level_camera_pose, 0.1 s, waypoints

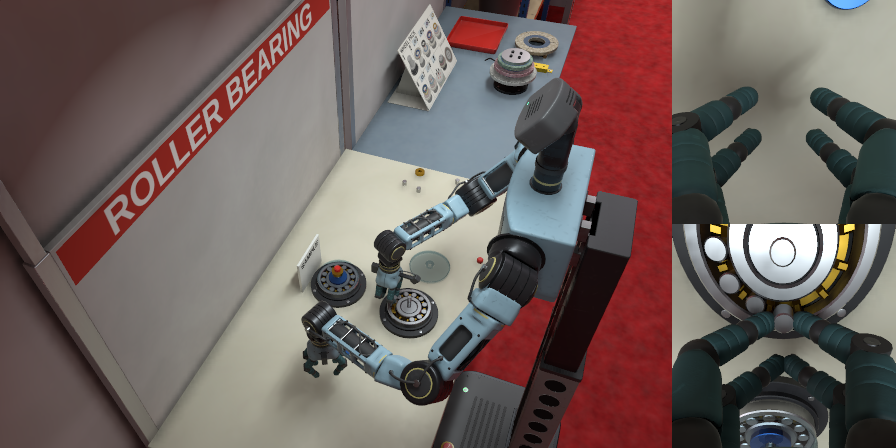R 81 1438 1070, 0 100 0, -41 0 -91, 10, tips 19 -13 130, 19 13 130, -19 6 128, -19 -5 128. L -102 1416 824, 0 100 0, 99 0 10, 37, tips 18 27 131, 19 -27 131, -19 -26 131, -19 26 131. Base. Camera 1499, -4 72 69, 100 5 0
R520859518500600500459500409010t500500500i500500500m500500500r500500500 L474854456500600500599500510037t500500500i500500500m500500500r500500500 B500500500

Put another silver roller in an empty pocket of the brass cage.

R520862518499600500459499409000t500514494i500478490m500488493r500512493
